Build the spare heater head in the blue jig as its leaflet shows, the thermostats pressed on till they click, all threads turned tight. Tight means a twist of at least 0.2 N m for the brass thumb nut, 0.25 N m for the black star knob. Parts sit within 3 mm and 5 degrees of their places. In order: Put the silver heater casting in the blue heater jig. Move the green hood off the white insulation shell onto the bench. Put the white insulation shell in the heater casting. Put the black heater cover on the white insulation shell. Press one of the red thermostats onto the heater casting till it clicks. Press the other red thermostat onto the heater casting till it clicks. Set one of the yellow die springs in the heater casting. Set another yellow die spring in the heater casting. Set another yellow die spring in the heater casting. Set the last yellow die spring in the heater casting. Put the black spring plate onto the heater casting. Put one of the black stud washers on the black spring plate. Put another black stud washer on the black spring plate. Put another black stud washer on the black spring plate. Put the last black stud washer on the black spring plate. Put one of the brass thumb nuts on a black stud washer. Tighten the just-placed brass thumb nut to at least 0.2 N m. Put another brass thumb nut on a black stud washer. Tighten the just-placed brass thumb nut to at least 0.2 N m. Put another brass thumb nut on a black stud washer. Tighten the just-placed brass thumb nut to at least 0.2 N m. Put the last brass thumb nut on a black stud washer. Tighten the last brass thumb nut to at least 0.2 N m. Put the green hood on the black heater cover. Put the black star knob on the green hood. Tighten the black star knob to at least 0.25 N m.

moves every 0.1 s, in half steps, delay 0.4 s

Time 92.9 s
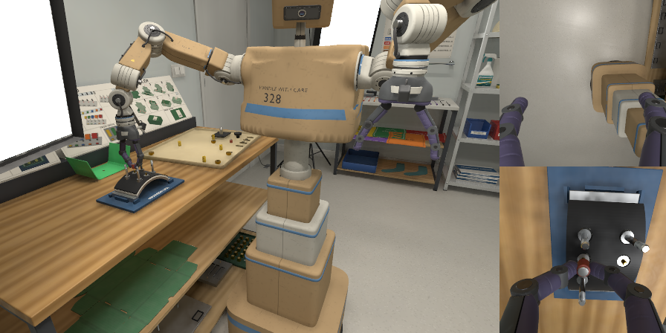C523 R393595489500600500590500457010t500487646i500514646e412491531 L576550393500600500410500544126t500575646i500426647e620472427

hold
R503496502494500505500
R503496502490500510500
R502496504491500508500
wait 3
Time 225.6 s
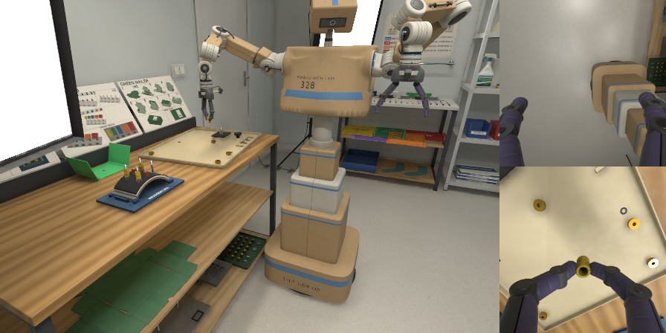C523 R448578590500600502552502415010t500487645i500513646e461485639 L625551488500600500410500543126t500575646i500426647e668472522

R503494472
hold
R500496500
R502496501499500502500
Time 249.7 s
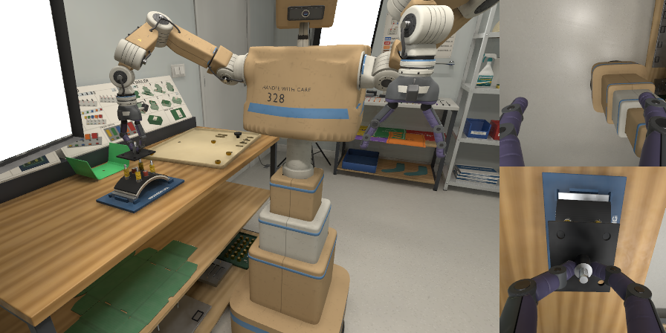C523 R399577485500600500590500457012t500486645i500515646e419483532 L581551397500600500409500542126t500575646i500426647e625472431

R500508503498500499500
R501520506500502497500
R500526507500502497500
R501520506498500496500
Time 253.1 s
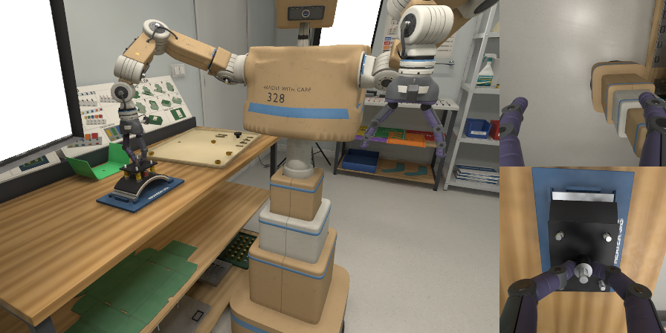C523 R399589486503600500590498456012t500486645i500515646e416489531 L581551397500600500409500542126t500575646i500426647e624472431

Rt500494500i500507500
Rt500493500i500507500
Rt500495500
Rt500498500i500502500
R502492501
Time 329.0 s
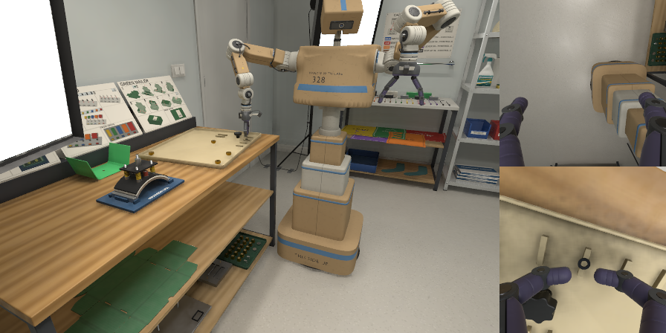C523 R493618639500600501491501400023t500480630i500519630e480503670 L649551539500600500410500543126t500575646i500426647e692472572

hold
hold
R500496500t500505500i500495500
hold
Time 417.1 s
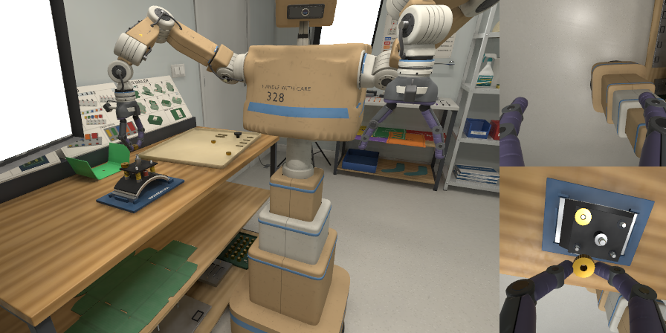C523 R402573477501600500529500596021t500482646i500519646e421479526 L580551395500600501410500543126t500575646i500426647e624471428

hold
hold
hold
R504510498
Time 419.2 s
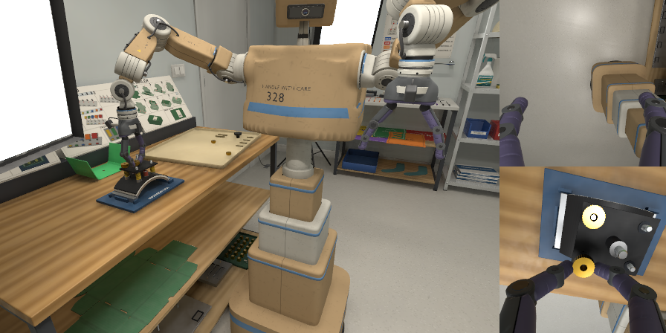C523 R402587475500600500528500596020t500482646i500519646e419487520 L580551395500600500410500543126t500575646i500426647e623471428

R503506502
R502502501
R502496501
Rt500507497i500489496
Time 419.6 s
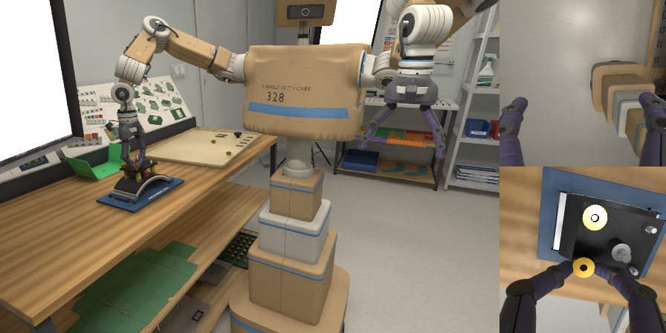C523 R402589475500600500528500596020t500482646i500519646e419488520 L580551395500600500410500543126t500575646i500426647e623471428

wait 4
R502498501500508500500t500506498i500490497
R502498501500546500500t500505498i500492497
R502498501500588500500
R500498503500612500500t500506498i500491497
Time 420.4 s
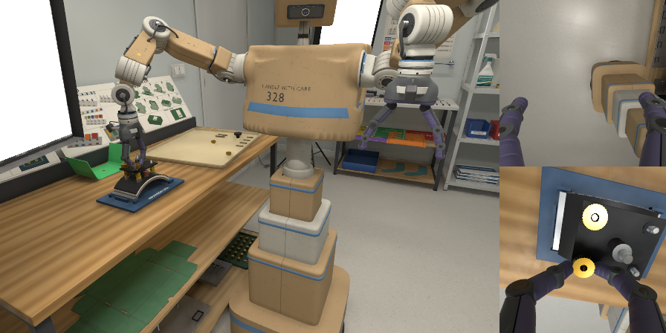C523 R402590475500600500528500596020t500482646i500519646e419488520 L580551395500600500410500543126t500575646i500426647e623471428

R500498503500616500500t500508498i500489497
R502496504500618500500t500509497i500487496
R503498502501618498500t500511496i500485495
R503498502501618498500t500512495i500485494
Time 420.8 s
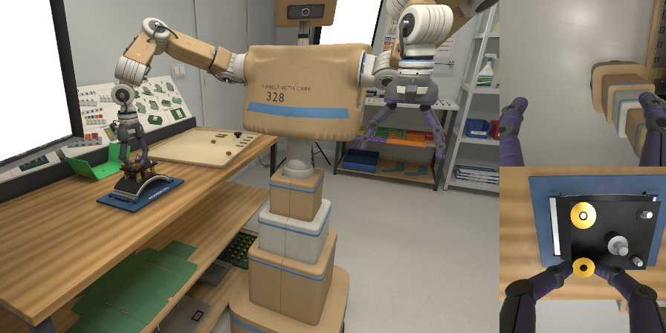C523 R402590475500600500572500569020t500482646i500519646e417490521 L580551395500600500410500543126t500575646i500426647e623471428

R505498504500616500500e490524503
R505498504500618500500t500511496i500487495
R505498504501602498500t500508498i500491497
R505498504501522498500t500503499i500497499
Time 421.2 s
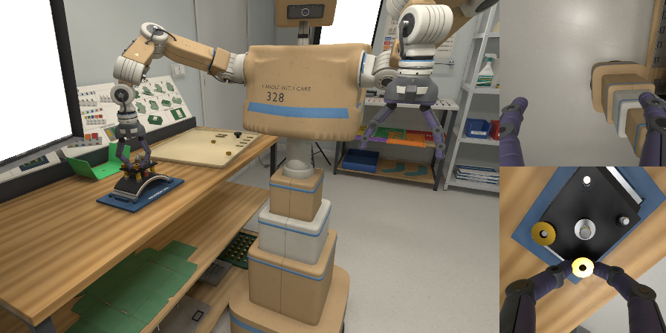C523 R402590474500600500600500504019t500481646i500518646e416493522 L580551395500600500410500543126t500575646i500426647e623471428

R505498504500440500500t500499500i500501500
R505498504500392500500t500497500i500503500
R503498502500382500500
R502496501500382500500
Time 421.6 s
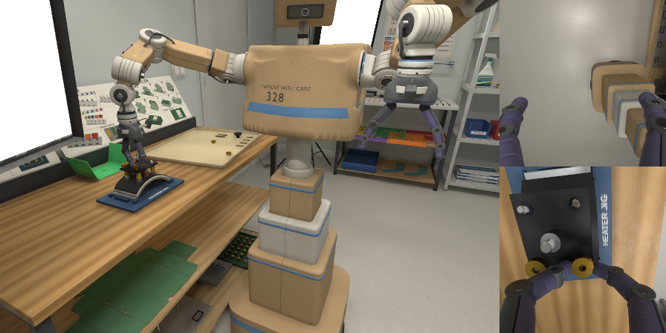C523 R402590475500600500576500435020t500481646i500518646e414496523 L580550395500600500410500543126t500575646i500426647e623471428

R500496500500384500500
R502496501500384500500
R500496503500384500500t500499500
R502498504500382500500
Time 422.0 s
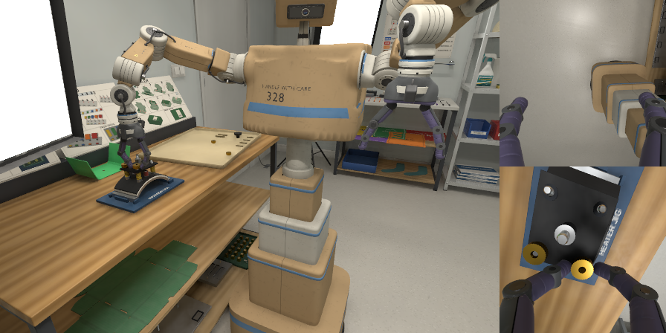C523 R402590475500600500599499513026t500478646i500521646e416493522 L580551395500600500410500543126t500575646i500426647e623471428

R500498503499398502500t500504500i500496501
R500496503499476502500t500505499i500496500
R502496501498562499500t500509497i500489497
R502498501498606499500t500512495i500483493
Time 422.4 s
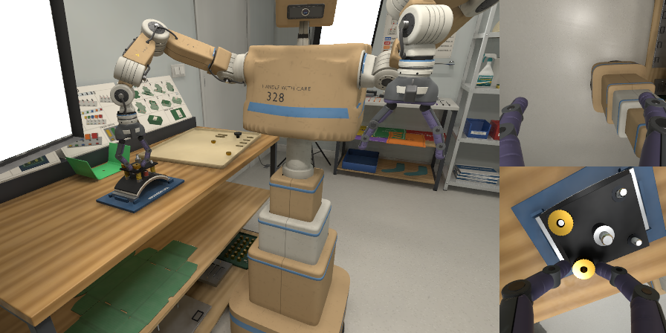C523 R402590475500600501557499582027t500477646i500521646e419488519 L580551395500600500410500543126t500575646i500426647e623471428

R502498501500616500500t500512495i500482492
R502496501500618500500t500512496i500481493e488526503
R502496501500616500500
R502496501500618500500
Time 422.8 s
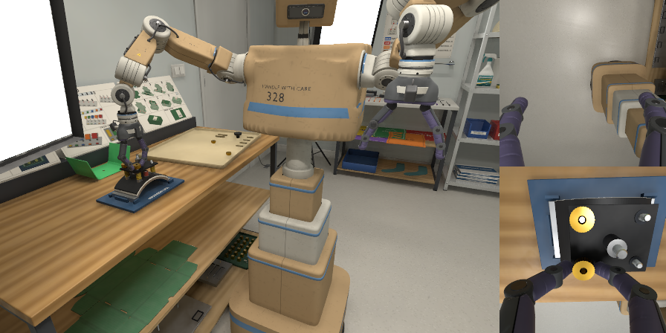C523 R402590475501600500572499569021t500482645i500519646e418489520 L580551395500600500410500543126t500575646i500426647e623471428

R502496501500618500500
R502498501500616500500
R503496500500602500500t500509497i500486495
R503496500500524500500t500503499i500495499
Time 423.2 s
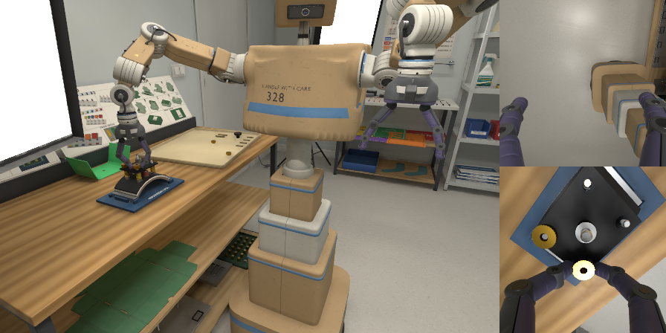C523 R402590475501600500600499492020t500483645i500519646e416493522 L580551395500600500410500543126t500575646i500426647e623471428

R502498501500438500500t500499500i500501500
R502496501500394500500t500497500i500503500e506492489
R503496500500384500500
R502498501500382500500
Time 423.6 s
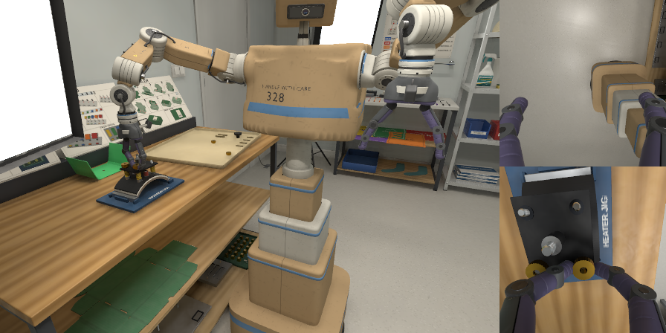C523 R402590475501600500579500439020t500482646i500519646e415495523 L580551395500600500410500543126t500575646i500426647e623471428

R502498501500382500500t500499500
R503496502500384500500t500499500
R503496502499382502500
R502496504499384502500
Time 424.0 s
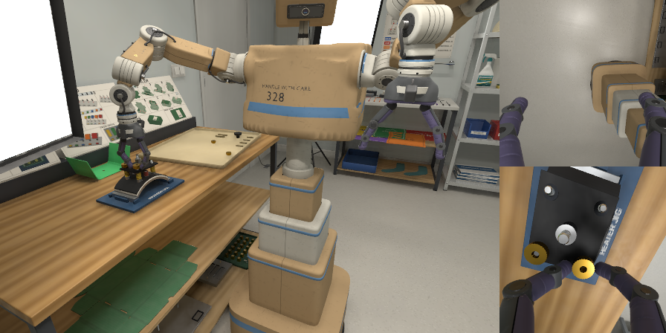C523 R402590475501600500600499503026t500479646i500522646e416493521 L580551395500600500410500543126t500575646i500426647e623471428

R500496503500400500500t500504500i500496500
R502498501500476500500t500503499i500495499
R502498501500560500500t500503500i500496500
R502498501500606500500t500503499i500494498e486526509
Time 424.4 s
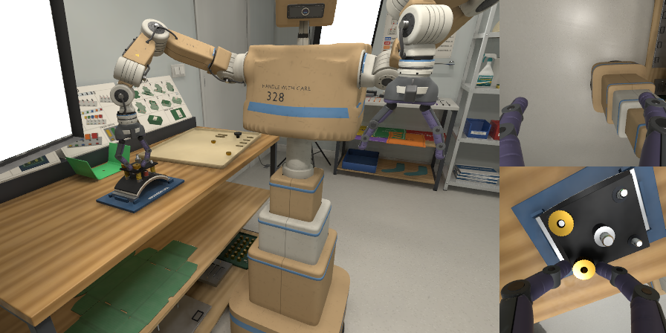C523 R402590475500600501565500576027t500478646i500522646e419488519 L580551395500600500410500543126t500575646i500426647e623471428

R502496501500618500500t500508498i500488496
R502498501500618500500t500512495i500481492
R502498501500614500500i500482493
R502496501499616502500t500512496i500481493
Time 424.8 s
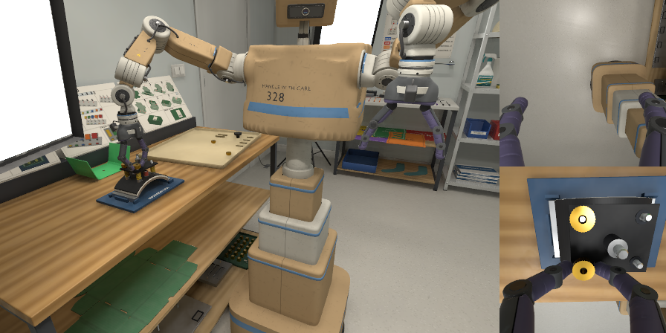C523 R402590475500600501572499569023t500481646i500520647e418490520 L580551395500600500410500543126t500575646i500426647e623471428

R502496501500616500500
R502496501500614500500
R502496501500608500500
R503496500500572500500
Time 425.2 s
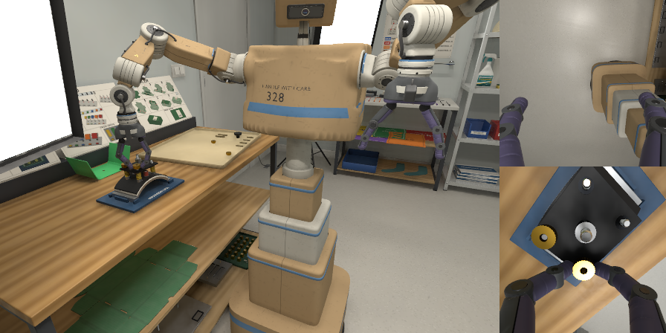C523 R402590475500600500600500492020t500483645i500519646e416493522 L580551395500600500410500543126t500575646i500426647e623471428

hold
R502496501500504500500
hold
hold
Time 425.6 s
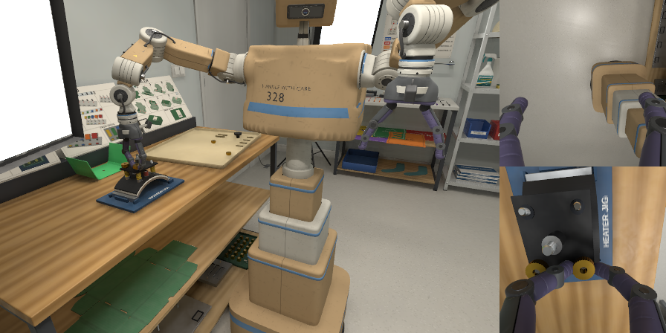C523 R402590475501600500573500431020t500482646i500519646e414496523 L580551395500600500410500543126t500575646i500426647e623471428

R502496501499452502500t500509496i500486495
R503496500497406500500t500503499i500495499e504494495
R503496500498384499500t500499500i500501500
R500498500500384500500t500497500i500503500
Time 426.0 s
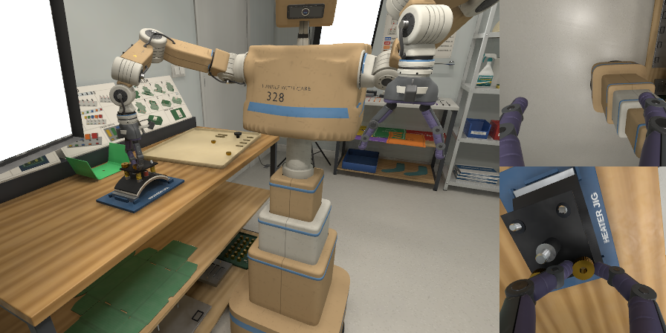C523 R402590475501600500569500428020t500482646i500519646e414496523 L580551395500600500410500543126t500575646i500426647e623471428

R502496501499382502500
R503496502499384502500
R502496504500384500500
R500498503500386500500
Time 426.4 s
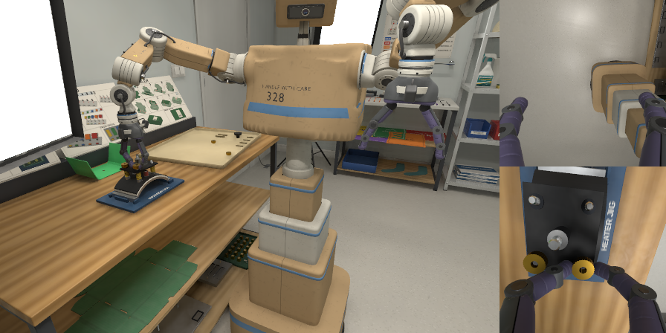C523 R402590475501600500598499483023t500481646i500520646e416494522 L580551395500600500410500543126t500575646i500426647e623471428

R502496501499384502500
R502496501499400502500t500503500i500496500e508490489
R502496501500476500500t500503499i500496499
R502498501500560500500t500507498i500489497
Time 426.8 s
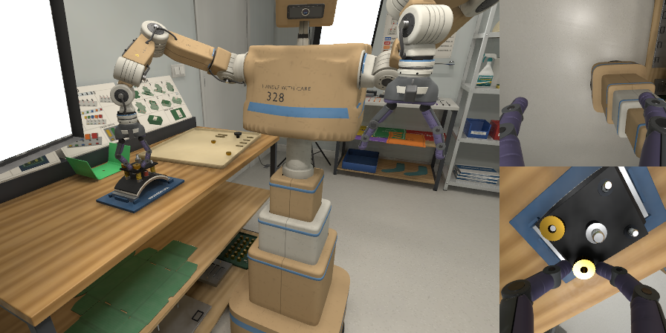C523 R402590475501600500572499569027t500479646i500522646e418489520 L580551395500600500410500543126t500575646i500426647e623471428

R502498501500606500500t500509496i500484494
R502498501500616500500t500509497i500483494
R502496501500618500500t500509497i500483494
R502496501499618502500
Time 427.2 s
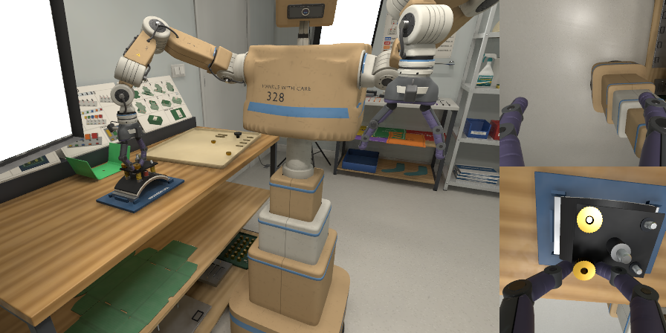C523 R402590475500600500556500583023t500481645i500521646e418489520 L580551395500600500410500543126t500575646i500426647e623471428

R502498501499618502500t500510496i500482493
R503496500500616500500
R503496500500616500500t500511496e492524501
R503498500500602500500t500508497i500486495
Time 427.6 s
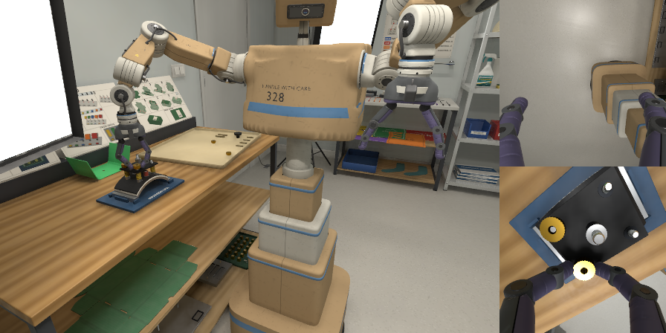C523 R402590475500600500599500514020t500483645i500519646e416492522 L580551395500600500410500543126t500575646i500426647e623471428

R501498498500524500500t500503499i500496499
R501496498500440500500t500499500i500502500
R500496500498392499500t500499500i500502500
R502496501498382499500
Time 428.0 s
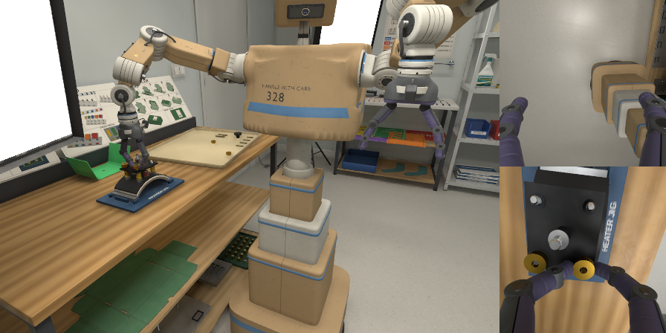C523 R402590475500600500584500445020t500482645i500519646e414496523 L580551395500600500410500543126t500575646i500426647e623471428

R503498502500384500500
R503496502499384502500
R503496502499384502500
R500496503500384500500e510488487
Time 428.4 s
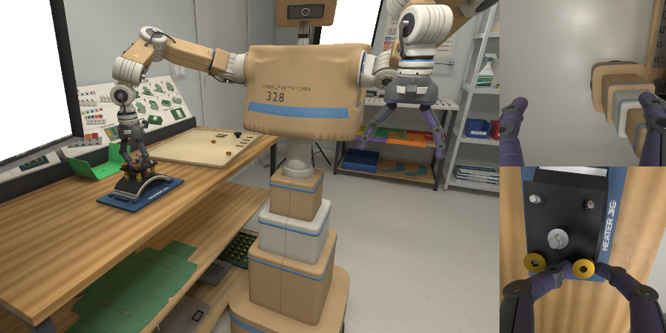C523 R402590475501600500600499493024t500481645i500521646e416493522 L580551395500600500410500543126t500575646i500426647e623471428

R502496501500384500500
R502498501500398500500i500498500
R502498501499476502500t500505499i500491498
R500496503499560502500t500510497i500484495
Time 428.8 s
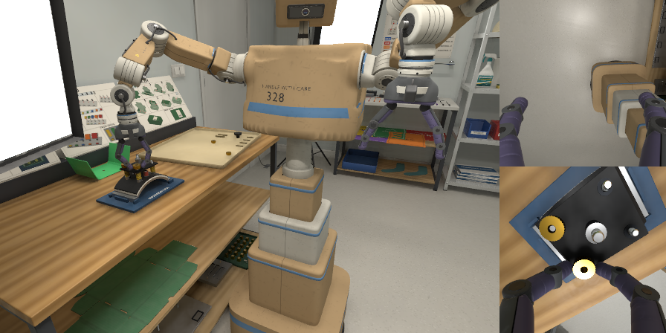C523 R402590475501600500572500569024t500480645i500522646e418490521 L580551395500600500410500543126t500575646i500426647e623471428

R500496503500606500500t500509497
R502498501500616500500t500509497i500484494
R502498501500616500500t500509496i500483493
R502496501500618500500t500511496i500482493
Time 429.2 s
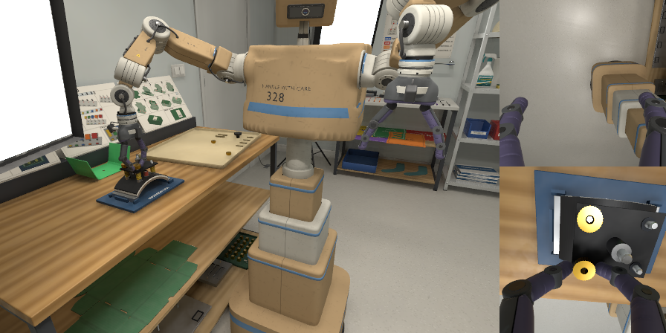C523 R402590475500600500549500587022t500482645i500520646e418489520 L580551395500600500410500543126t500575646i500426647e623471428

R502496501500616500500e490524503
R503496500500616500500
R503498500500618500500
R503496500500600500500t500508497i500486495
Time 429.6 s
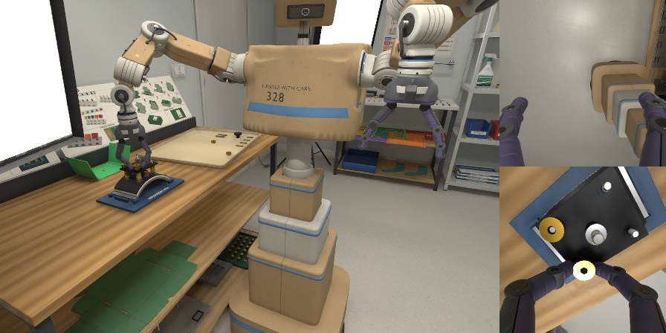C523 R402590475500600500599500514020t500483645i500519646e416492522 L580551395500600500410500543126t500575646i500426647e623471428

R503496500500524500500t500503499i500496499
R501496498500438500500t500499500i500501500
R501496498500392500500t500499500i500502500
R502498501500382500500e506490492
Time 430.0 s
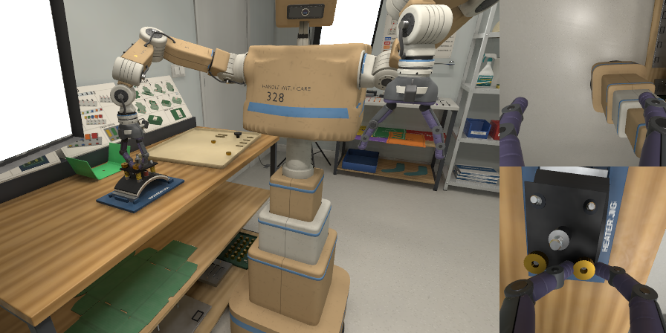C523 R402590475500600500579500439020t500483645i500519646e414496523 L580550395500600500410500543126t500575646i500426647e623471428

R502498504500384500500
R502496504500384500500
R503496502500386500500
R502496501498384499500
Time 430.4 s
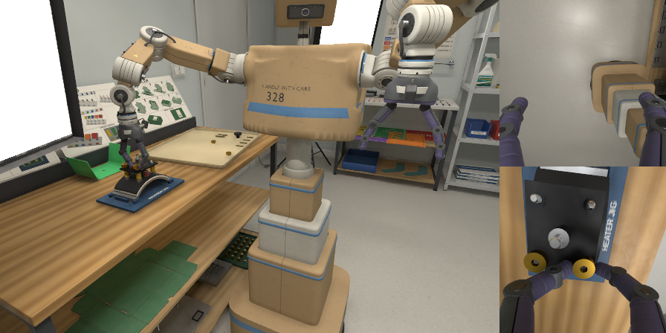C523 R402590475500600500600500493024t500481645i500521646e416494522 L580551395500600500410500543126t500575646i500426647e623471428

R502498501498384499500
R502496501499396502500i500499500
R503496502499476502500t500505499i500491498
R502496501500560500500t500510497i500484495
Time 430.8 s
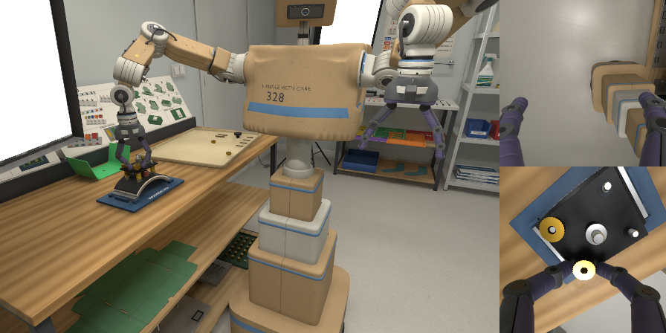C523 R402590475500600500579499561024t500481645i500522646e418490520 L580551395500600500410500543126t500575646i500426647e623471428

R502498501500606500500t500511496i500482494
R502498501500618500500t500512496i500482494
R502498501500616500500e488522509
R502496501500618500500
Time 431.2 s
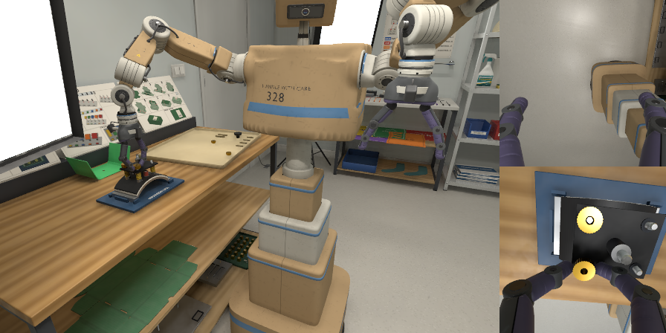C523 R402590475500600500548500588022t500482645i500520646e418489520 L580551395500600500410500543126t500575646i500426647e623471428

R502498501500618500500
R502498501500618500500
R503498500500618500500
R503498500500608500500
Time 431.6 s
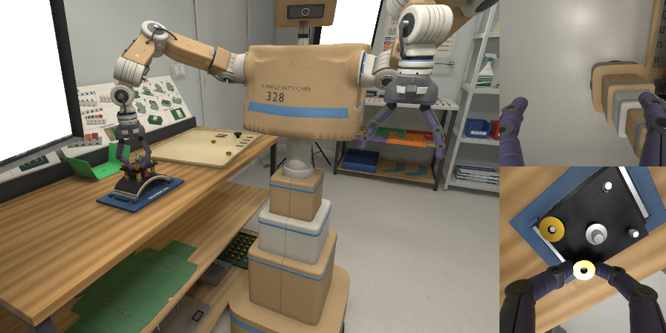C523 R402590475500600500597500525020t500483645i500519646e416493522 L580551395500600500410500543126t500575646i500426647e623471428

R503498500500570500500
R503498500500528500500
hold
hold
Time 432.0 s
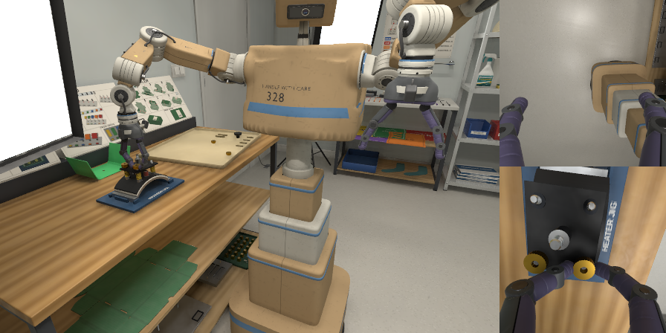C523 R402590475500600500583500445019t500482645i500519646e415496523 L580550395500600500410500543126t500575646i500426647e623471428

R502496501500500500500
hold
R502498501
hold
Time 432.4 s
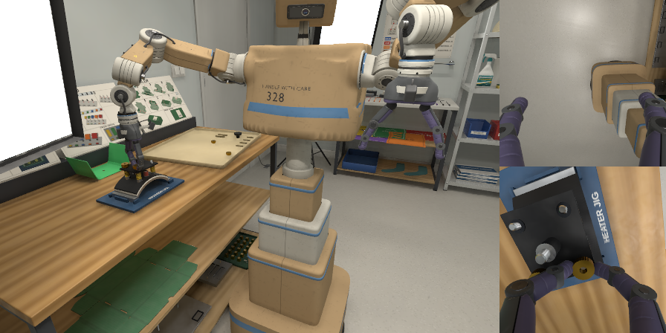C523 R402590475500600500569500428019t500482646i500519646e414496523 L580551395500600500410500543126t500575646i500426647e623471428

R502496501500500500500
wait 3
R502498501499492502500i500484494
R502498501499452502500t500506498i500492498
R501498498500410500500t500499500i500500501
R501496498500386500500t500497500i500502500
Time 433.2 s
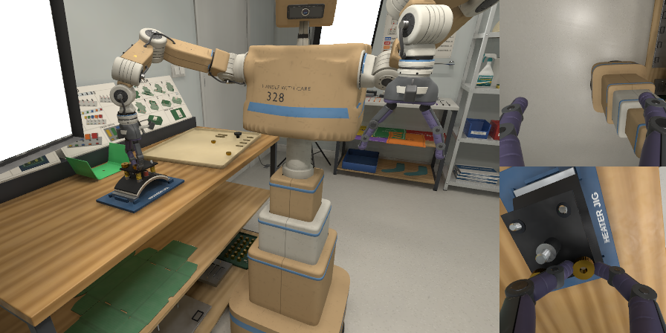C523 R402590475500600500569500428020t500482646i500519646e414496523 L580551395500600500410500543126t500575646i500426647e623471428

R503496500500384500500i500502500
R503498502500384500500
R502498504500386500500
R500496503500384500500e508490489
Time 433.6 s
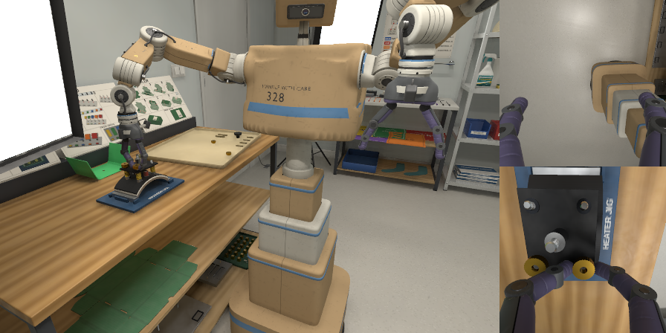C523 R402590475500600500599500483024t500480646i500521647e416493522 L580551395500600500410500543126t500575646i500426647e623471428

R502496501500382500500
R502496501500384500500
R502496501500400500500
R503496502500476500500t500503499i500494498
